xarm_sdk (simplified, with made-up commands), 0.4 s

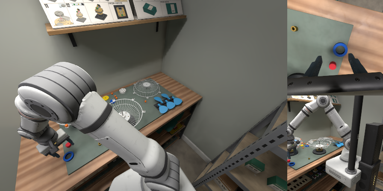R 410 372 100, 1 -5 -100, -45 89 -5, 67. Base. Camera -3 111 707, 66 -35 -67, -47 -88 0
arm.set_servo_cartesian([409.5, 371.9, 99.6, -177.1, -0.6, -153.5])
arm.set_gripper_position(521)
base.move(0.0, 0.0, 0.0)

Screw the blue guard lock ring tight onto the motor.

arm.set_servo_cartesian([407.3, 387.3, 73.8, -179.9, -0.1, -152.0])
base.move(0.1, 0.0, 0.0)
